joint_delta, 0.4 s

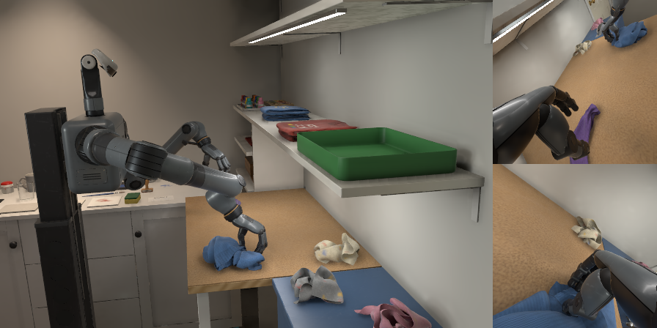R joints 63 74 -83 104 -135 52 -101, 553 -250 853, -1 0 -100, 97 -23 -1, 23, tips 16 17 124, 24 56 125, 6 57 125, -13 53 121. L joints 3 31 11 130 54 -97 -17, 474 295 988, 0 1 -100, -78 63 1, 60, tips 17 -9 123, 27 -85 125, 6 -85 124, -16 -85 121. Torso joints 682. Base. Camera 350 -1631 1463, 13 97 -22, 99 -15 -4

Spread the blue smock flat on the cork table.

R498498499498493499505479t501503500i499491499m500492500r501495499 L502500499498500500500501t500500500i500500500m500500500r500500500 B500500500
